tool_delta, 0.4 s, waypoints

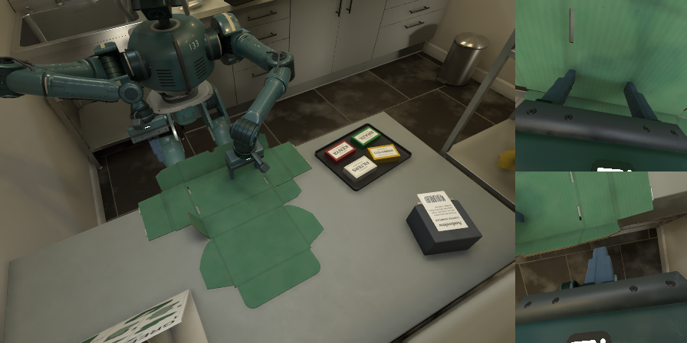R -338 657 632, 21 90 -39, -89 1 -46, 0. L -82 725 626, -11 97 20, -89 0 -46, 80. Base. Camera 1542, -4 76 65, 100 5 0

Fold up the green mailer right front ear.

R494513501499498500500 L501502513500499502501 B500500500
